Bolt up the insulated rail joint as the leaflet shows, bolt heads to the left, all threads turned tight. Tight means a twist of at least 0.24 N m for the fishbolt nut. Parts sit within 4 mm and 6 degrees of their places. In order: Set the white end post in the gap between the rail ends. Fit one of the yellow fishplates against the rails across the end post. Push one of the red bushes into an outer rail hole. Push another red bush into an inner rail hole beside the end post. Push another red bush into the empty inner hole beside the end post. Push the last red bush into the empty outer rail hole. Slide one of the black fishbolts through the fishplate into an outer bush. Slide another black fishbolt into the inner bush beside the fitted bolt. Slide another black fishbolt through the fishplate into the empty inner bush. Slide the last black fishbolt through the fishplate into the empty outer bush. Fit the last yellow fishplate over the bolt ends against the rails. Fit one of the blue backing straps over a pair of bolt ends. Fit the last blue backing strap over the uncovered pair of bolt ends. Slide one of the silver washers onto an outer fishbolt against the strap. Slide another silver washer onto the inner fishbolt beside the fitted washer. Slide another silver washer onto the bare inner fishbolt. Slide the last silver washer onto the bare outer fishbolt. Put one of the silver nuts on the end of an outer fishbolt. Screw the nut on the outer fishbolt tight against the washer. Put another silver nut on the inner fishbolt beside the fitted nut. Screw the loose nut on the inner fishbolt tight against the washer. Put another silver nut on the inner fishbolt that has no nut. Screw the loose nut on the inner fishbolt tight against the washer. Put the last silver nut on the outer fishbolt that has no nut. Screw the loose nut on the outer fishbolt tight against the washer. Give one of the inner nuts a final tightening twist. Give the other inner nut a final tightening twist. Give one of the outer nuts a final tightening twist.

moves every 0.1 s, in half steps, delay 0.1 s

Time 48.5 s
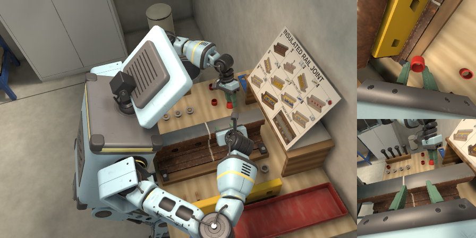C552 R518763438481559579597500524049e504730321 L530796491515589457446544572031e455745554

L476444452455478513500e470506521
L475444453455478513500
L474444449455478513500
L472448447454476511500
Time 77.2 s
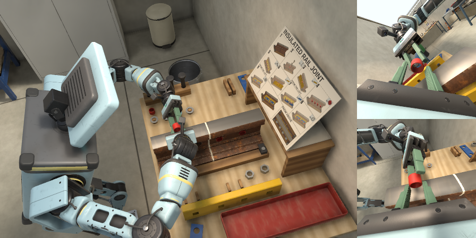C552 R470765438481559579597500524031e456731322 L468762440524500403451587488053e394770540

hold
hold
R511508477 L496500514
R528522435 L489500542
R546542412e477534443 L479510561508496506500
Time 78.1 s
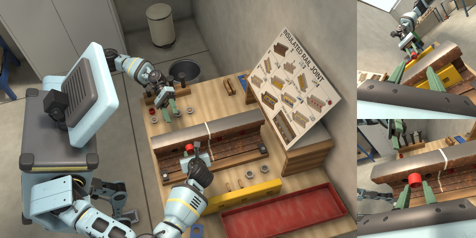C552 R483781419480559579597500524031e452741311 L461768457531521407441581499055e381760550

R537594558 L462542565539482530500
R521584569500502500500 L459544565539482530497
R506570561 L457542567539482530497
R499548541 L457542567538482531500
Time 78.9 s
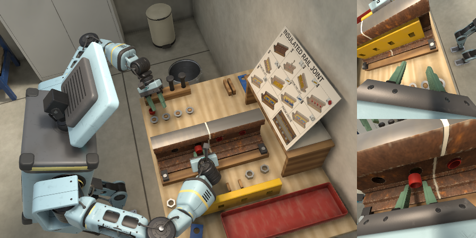C552 R490805434481559579597500524031e458756329 L443787486529580448411542515052e363741558

L454538569539482530500e499482498
L453538568540482531500e500490500
L451536569540482531500e507496499
L454542566536482529500
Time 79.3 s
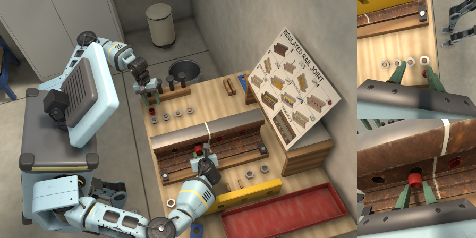C552 R490805434481559579597500524031e458756329 L433795502515596478402518510052e361738558

L458552558534484526500
L469544540524490519500
L486522517511496509500
hold
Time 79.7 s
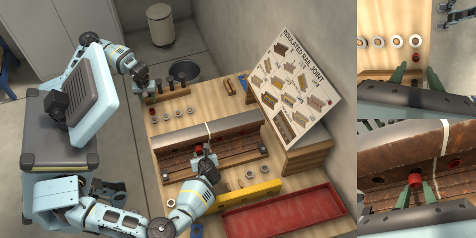C552 R490805434481559579597500524031e458756328 L425804513500600499400500502052e362739558

L500500500
L500500500
hold
hold
R500498500
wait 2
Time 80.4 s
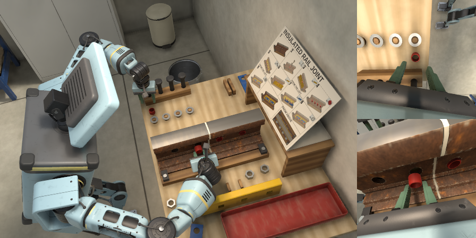C552 R490805434481559579597500524031e458756328 L425804513500600500400500502052e363739557

hold
R504500510 L504534502
R504502520e506494522 L507568502
R503504524 L505574503501500502500
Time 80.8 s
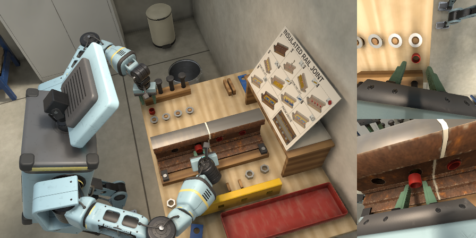C552 R490805435481559579597500524031e458756329 L426809513500600499400500502052e363740557

R500500521 L504562502
L501552502
R498500504 L500540500
L500522500
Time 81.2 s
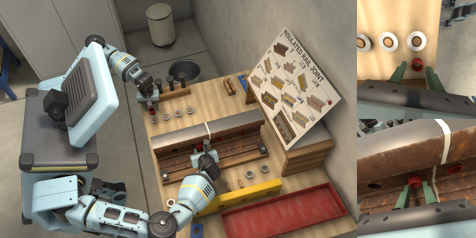C552 R490805438481559579597500524031e459755333 L427822513499600500400499502052e367743557

L500508500
hold
L500500500500500500466
hold
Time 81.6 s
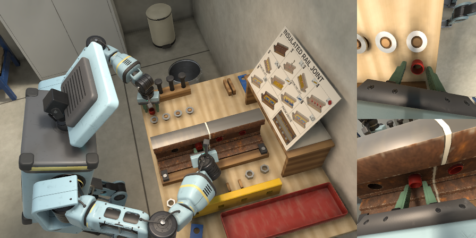C552 R490805438481559579597500524031e459755333 L427824513500600500400500502051e367745557

hold
hold
hold
hold
R498500513 L510458481491504492500
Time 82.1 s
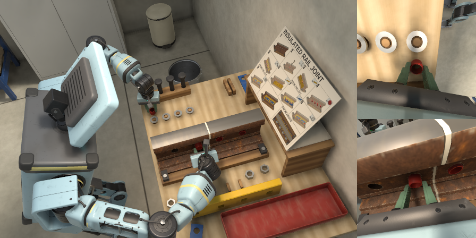C552 R490805438481559579597500524031e459755333 L427824513500600500400500502031e367745557

R494500524 L523418459480510483500
R495500518 L532418440469514477500
R498500504500500500510 L537436427461518470500e481488503
R498500501500500500508 L539442420458520467500
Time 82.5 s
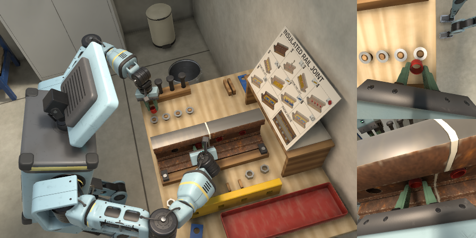C552 R489805441481559579597500524032e460755335 L432810503512598482401514509031e364742557

L539442420457520469500
L539442420457520469500
L539442423457520469500
L538440422458520467500
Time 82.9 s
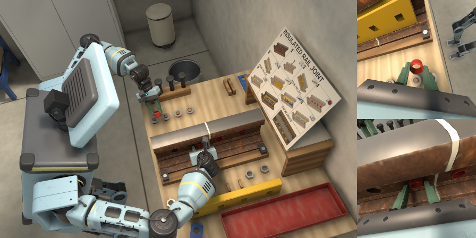C552 R489805441481559578597500524039e460755335 L441795483529579446411543515031e362742558

R500498500 L538438422458518467500
R505498488 L536438423458518470500
R510500475 L535438424458520470500
R514502480 L535438424458520467500
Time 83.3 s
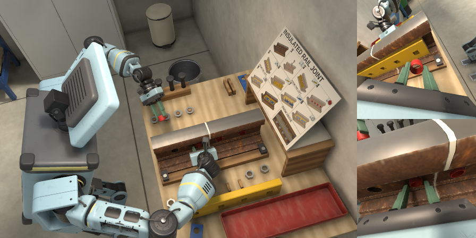C552 R490805440481559578597500524039e460755334 L448783469534554423424564511031e366745557

R514500495 L533438426458520467500
R506500513 L532438427458520467500
R499502520 L530438426460518469500e558570466
L530446416465516475500e568568454
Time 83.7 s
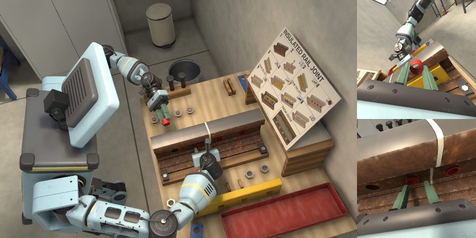C552 R492805440481559579597500524039e460756334 L455770452530520407442581498031e376757553

R499496496500500500503 L529458411472512480500e570562447
R497472460 L518478442484506488500
R491442429500500500506 L506492479
R476428415
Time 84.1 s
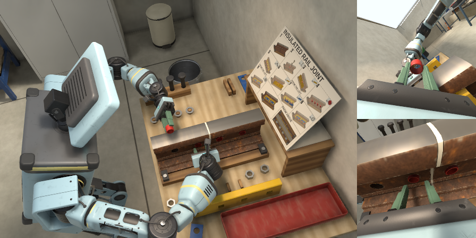C552 R491801435481559579597500524048e459754332 L460762438524500403452587488031e389769544

R463428418e469452413
R452424430
R442418449
R433418481
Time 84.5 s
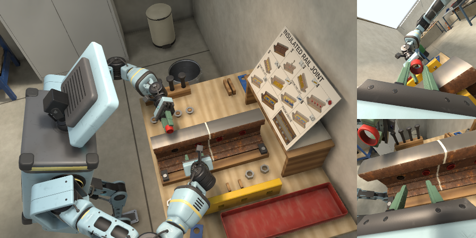C552 R483785419481559579597500523048e453744313 L460762438524500403452587488031e389769543

R427416511
R423420530
R428428536e499450508
R456458525
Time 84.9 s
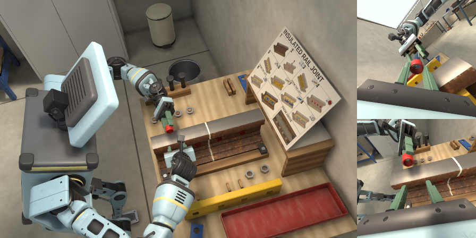C552 R467767422481559579597500523048e448735307 L460762438524500403452587488031e389769543

R485486510
R500500500
hold
hold
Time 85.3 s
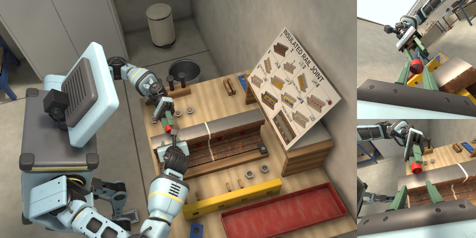C552 R463763424481559579597500524048e448730308 L460762438524500403452587488031e389769544

hold
hold
L500500503
hold
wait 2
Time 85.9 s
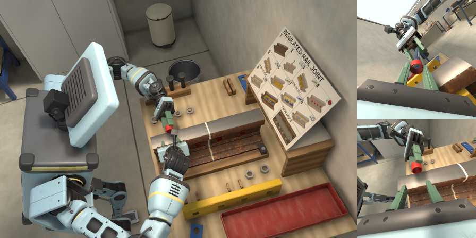C552 R463763424481559579597500524048e448730308 L460762438524500403452587488031e389769544

R500506524
R500512545
R497512548
R496506538
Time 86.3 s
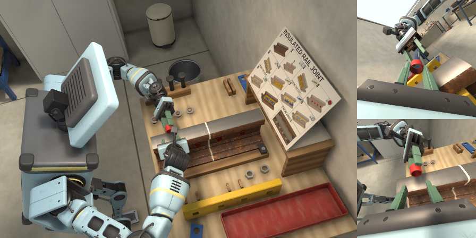C552 R463765429481559579597500524048e451730312 L460762438524500403452587488031e389769544

R495500528
R496500522
R496500514
hold
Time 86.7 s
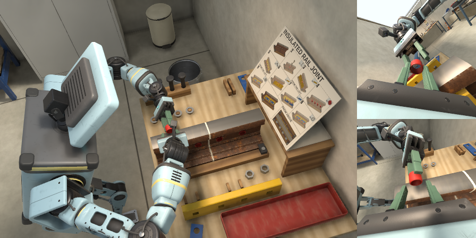C552 R462765435481559579597500524048e454729318 L460762438524500403452587488031e389769544

hold
R499500498500500500469
R500500500
hold
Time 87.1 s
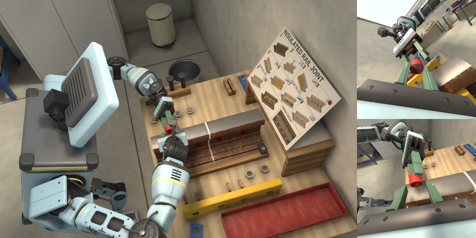C552 R462765436481559579597500524048e454729318 L460762438524500403452587488031e389769544

hold
L503500500500500500500
hold
hold
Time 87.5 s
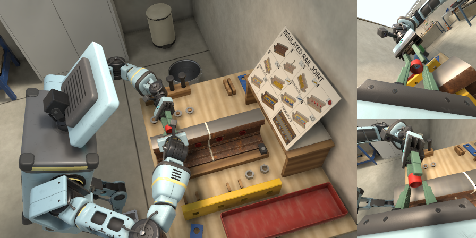C552 R462765436481559579597500523031e454729318 L459762438524500403451587488031e389769544

L502500499500500500523
hold
hold
L500500500
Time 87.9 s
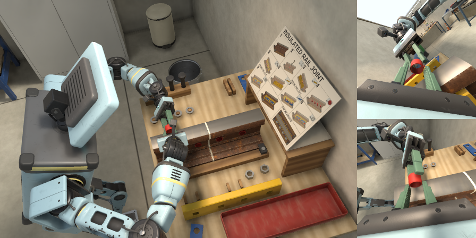C552 R462765436481559579597500524031e454729318 L460762438524500403451587488047e389769543

R502502493 L498500504
R511512455 L494500521
R521528418e468524433 L487500540
R525550404 L483500557
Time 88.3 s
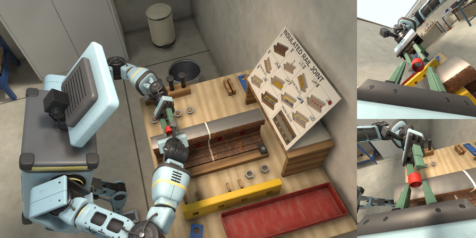C552 R463767432481559579597500524031e453731315 L459762440524500403451587488054e388769544

R520570416 L483500568
R512590450 L480502581
R505598488 L480500581
R495598528 L487498552
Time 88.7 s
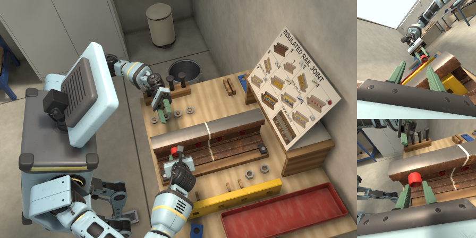C552 R467781415481558579597500524031e446740302 L456762454524500403451587488054e377768550

R486590554e532530549
R486576557 L500500500e500494503
R489558545
R494532524 L500500500
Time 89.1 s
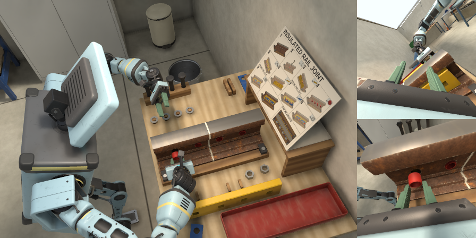C552 R465802425480559578597500524031e452749313 L454762461524500403451587488054e373766552

R498510507
hold
hold
R501502510
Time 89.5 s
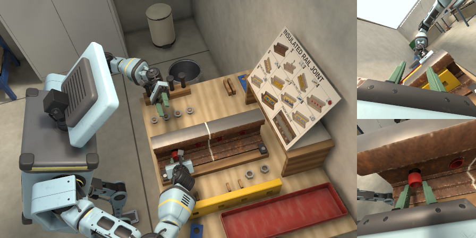C552 R464805427481559579597500524031e453750314 L454762461524500403451587488054e373766552

R499506520
R497506521
R496502517
hold
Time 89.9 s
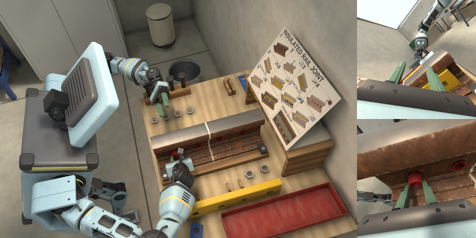C552 R464806430481559578597500524031e454750317 L454762461524500403451586488054e373766552

R498500507
hold
hold
R500504500
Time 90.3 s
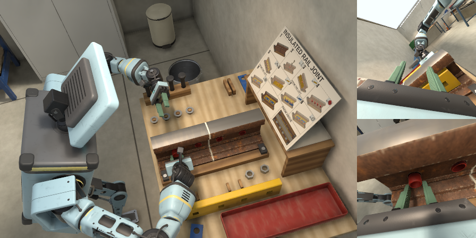C552 R464806431481559578597500524031e454750317 L454762461524500403451587488054e373766552

R500504494
R500504500
R498500507
R498500507
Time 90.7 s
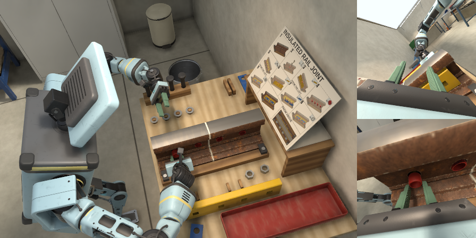C552 R464806431481559579597500524031e454751317 L454762461524500403451586488054e373766552

R498500507
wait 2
R500500500
R502498493
R502496493
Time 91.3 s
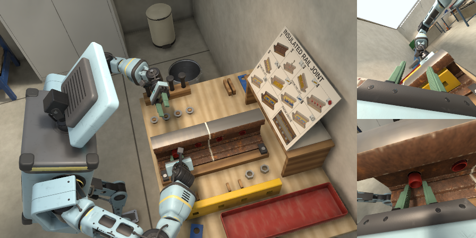C552 R464806431481559578597500524031e454751317 L454762461524500403451587488054e373766552

R499492498
R498494507
R498498513
hold
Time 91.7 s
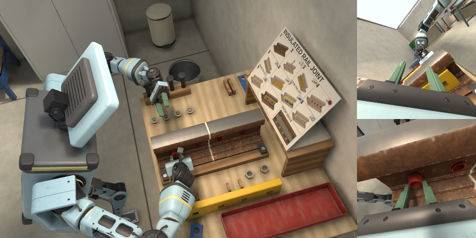C552 R464805431481559579597500524031e454750317 L454762461524500403451587488054e373766552

hold
hold
R496502514 L495514515518488508500
R493502525 L489528533536478519497
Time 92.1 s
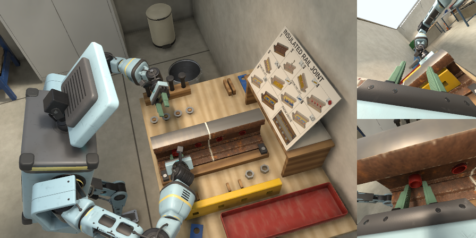C552 R464805432481559579597500524031e454750318 L454762461524500403451587488054e373766552

R493500519 L484530543543474521500
R498500507500500500510 L484532543544474523500
R500500503500500500508 L483530541542472524500
L483530544542472524500
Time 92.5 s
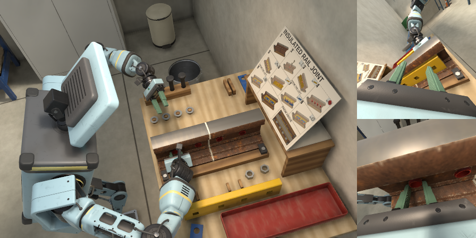C552 R463805435481559578597500524033e456750320 L451769469538532413440580503051e364752557

L481532546543474521500
L483532547544474523497
L483530547542472524500
R500500500 L481528548542472524500e510476499
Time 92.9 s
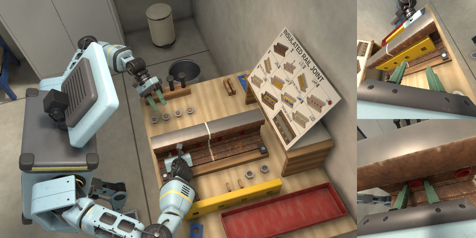C552 R463805435481559578597500524039e456750321 L447775479546564438426566513049e359744558

R502500487 L478528548542472524500e517474498
R507500478 L478526548544472523497e530482495
R511500482 L477526547544474523500e539490493
R514500495 L477526547542474524500e543486492
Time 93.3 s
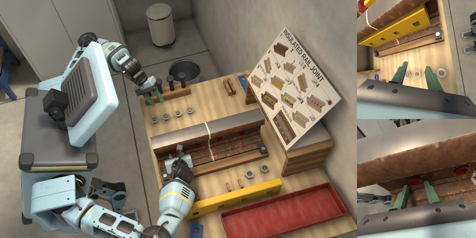C552 R463805433481559578597500524039e455750319 L443781489543586472413548514045e363740557

R509498511 L476524548542472524500
R502500517 L474522546542472524500
L473522545542474524500
R500496497500500500497 L471520546542474524496
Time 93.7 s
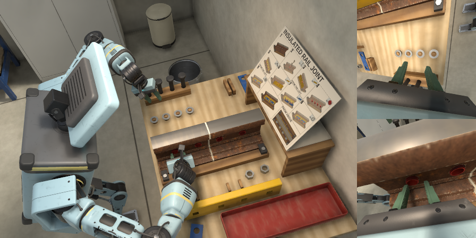C552 R465805434480559578597500524039e455751320 L438786500529595509405529508045e373737555

R499474472e489480472 L471518546544474523500
R498454452500500500492e479470452 L473516545544474523500e553484475
R490464461e481478460 L472516543542474524500e553470472
R483484483e490490479 L472516543541474523500e550466469
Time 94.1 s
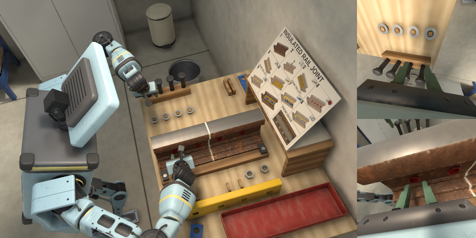C552 R465800428481559578597500524030e453747314 L432790511508590543401512495041e384735551

R487496498e496496493 L473524551540476521500e542472472
Re499498498 L474528552534478518500e533478477
L484520533519488510500e519490486
L494506511505496503500e506496492
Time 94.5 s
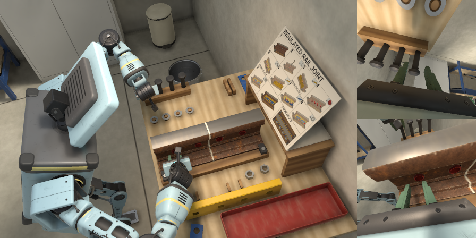C552 R462798426481559578597500524030e452745312 L426795522486573567402501478041e393729545

hold
hold
hold
hold
L497524527
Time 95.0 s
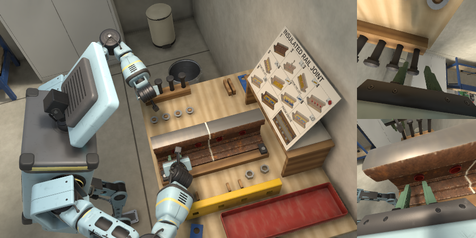C552 R462798426480559578597500524030e452746312 L425796523483571569403500476041e394728544

L494546553500500500500
L492548558
L494538545
L493534535
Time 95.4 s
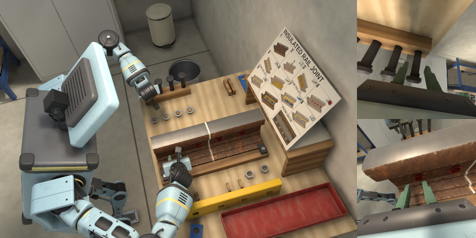C552 R462798426481559578597500524030e452746312 L424803531483571568403500476041e389732548

L491532529
L495518518
hold
L500500500
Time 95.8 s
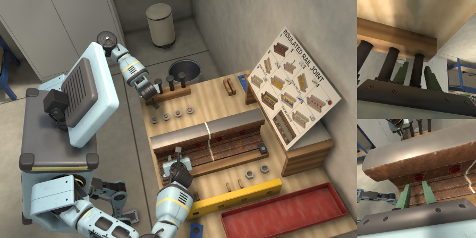C552 R462798426481559578597500524030e452746312 L423809538483571568403500476041e385735550

L500500500500500500468
L500500500
hold
hold
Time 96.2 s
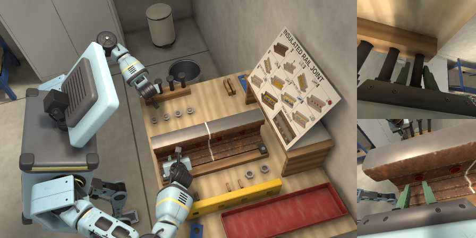C552 R462798426481559578597500524030e452746312 L423809538483571568403500476026e385735550

hold
hold
L503468500
L503438500
Re500498500 L503422497e481462503
